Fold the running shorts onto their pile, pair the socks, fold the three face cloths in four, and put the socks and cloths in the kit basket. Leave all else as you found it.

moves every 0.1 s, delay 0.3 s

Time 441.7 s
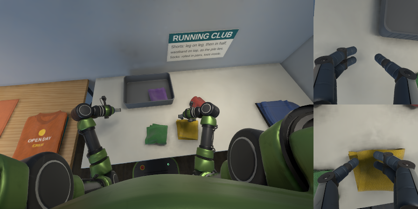C561 R548695331499599516600503491030t500477646i512524647m488523647e548653236 L425677335496590543599499512036t500527645i512474646m488474646e443654236

R498502500498499500500 L490505489
Lt500502501
hold
hold
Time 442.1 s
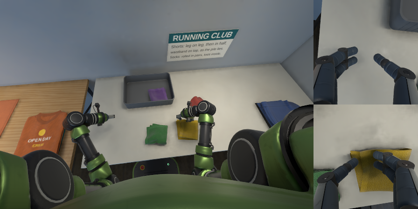C561 R546698331499599511600502493030t500476645i512523647m488523647e549653239 L418680327496590544599499511033t500525645i512476646m488475646e447653231

hold
hold
hold
R501500499
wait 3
R500503498499499500500
R499507496497499500500i500499500m500498500
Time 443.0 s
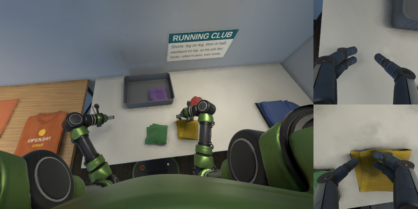C561 R546698331499599511600502493030t500476645i512523647m488523647e549653240 L417681327496590543599500511035t500527646i512475646m488474647e447653231

R498512495496498500500t500501500m500499500
R497514494495498499500m500498500
R497515495495497499500t500504499i500497499m500496499
R497514495495497499500t500501500i500499500m500499500
R498511496496498500500
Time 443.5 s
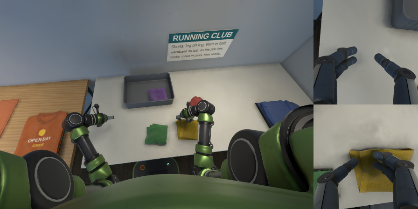C561 R546700330499600508600501494029t500476645i512522647m488522647e549653240 L417681327496590543599500511035t500527646i512475646m488474647e447653231

R499508496497499500500
R499505497m500501500
hold
R500501499m500502500
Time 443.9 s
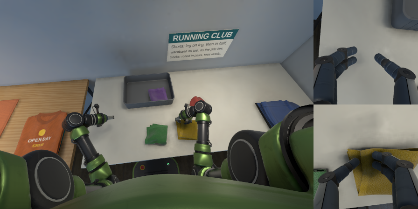C561 R545705329500600502600500497025t500478645i512521646m488520647e550654242 L417681327496590543599500511035t500527646i512475646m488474647e447653231

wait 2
R501500499t500503499i500497499m500498499
R502500499t500512496i500491497m500491497
R503500499t500522491i500483494m500483494
Rt500529484i500477490m500477490
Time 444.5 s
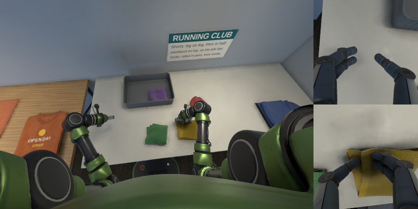C561 R545706328500600500600500498026t500478645i512521647m488521646e550654243 L417681327496590543599500511035t500527646i512475646m488474647e447653231

R502500499t500523488i500480492m500480492
R502500499t500519490
R503500499
R503500499t500520488i500482492m500482492
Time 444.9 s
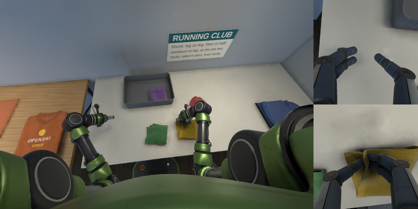C561 R545706328500600500600500498003t500491640i512511643m488511643e550654243 L417681327496590543599500511035t500527646i512475646m488474647e447653231

R503499499t500521488
R503499499m500482492
R503500499
R503500499
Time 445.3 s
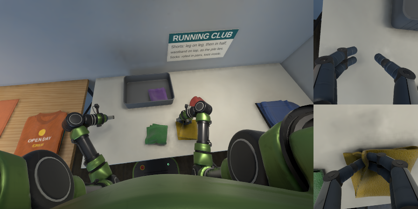C561 R546707328500600500600500498001t500492641i512510643m488510643e550654243 L417681327496590543599500511035t500527646i512475646m488474647e447653231

Rm500482492
R502500499i500482492
hold
Rt500522487m500482491
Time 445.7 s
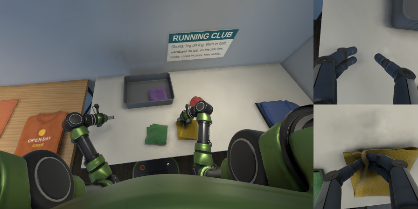C561 R547706328500600500600500498001t500491641i512509644m488509643e550654243 L417681327496590543599500511035t500527646i512475646m488474647e447653231

Ri500482491m500481491
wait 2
R497496499
R494494499
R491495499
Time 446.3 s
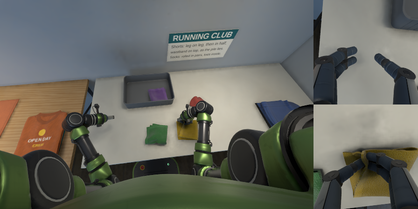C561 R547707328500600500600500498001t500491641i512509644m488509644e550654243 L417681327496590543599500511035t500527646i512475646m488474647e447653231

R490499499
R493501499
R496502499t500521489i500483492m500483492
R499502500t500517492i500487494m500486494
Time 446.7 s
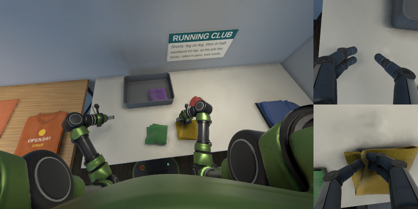C561 R545705328500600500600500498001t500491641i512509644m488509644e550654243 L417681327496590543599500511035t500527646i512475646m488474647e447653231

Rt500515493i500488495m500488495
R499501500t500510496i500492497m500492497
R497500499t500498501i500502500m500502500
R496500499t500490503i500509502m500509502
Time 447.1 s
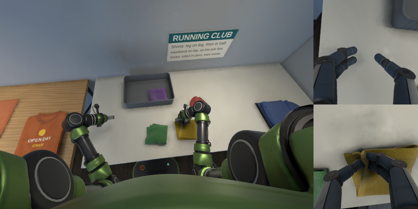C561 R544706328500600500600500498001t500491642i512509644m488509644e550654242 L417681327496590543599500511035t500527646i512475646m488474647e447653231

R496500499t500489503i500510502m500510502
R496500499t500486503i500512502m500512502
R496500499t500493502i500510502m500511502
R496500499t500494500i500512501m500512501
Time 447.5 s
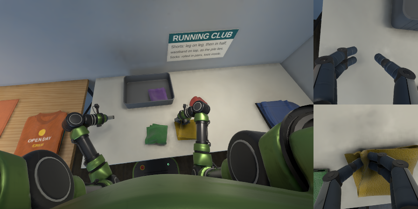C561 R543706328500600500600500498011t500486644i512514645m488514645e550654242 L417681327496590543599500511035t500527646i512475646m488474647e447653231

R496499499i500511501m500511501
R497497498t500496500i500510500m500511501
R498493497502500500500t500495500i500509499m500510500
R500490495503500501500
